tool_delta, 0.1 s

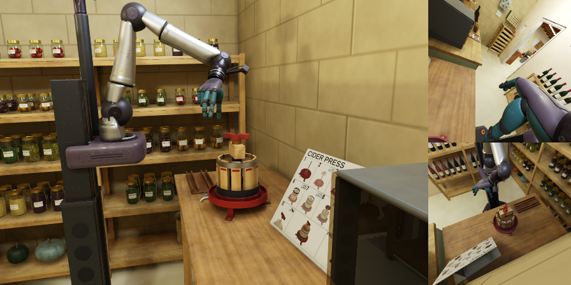R -5 117 1043, -6 98 -17, -32 -18 -93, 96, tips 15 -12 123, 24 104 125, 7 106 126, -10 40 67, -22 39 59. Base. Camera 515, -1 20 98, 100 3 0

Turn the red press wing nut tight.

done
